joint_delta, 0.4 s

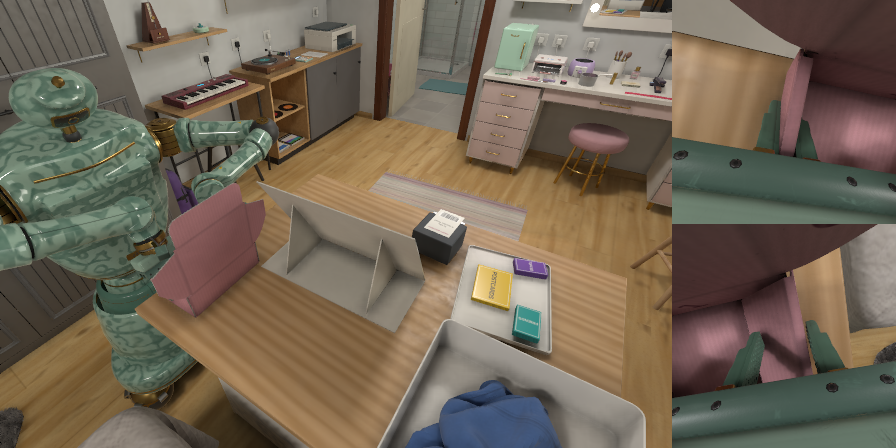R joints 123 20 -108 114 -124 87 -113, 501 -44 61, 32 1 -95, 5 -100 1, 47. L joints 107 45 -101 129 88 -98 120, 503 167 21, 44 3 -90, 4 -100 -1, 9. Torso joints 196. Base. Camera 1172 -288 727, -47 63 -62, 81 58 -2

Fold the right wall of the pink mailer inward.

R487473436519365490590485 L488499492505469499510498 B500500500
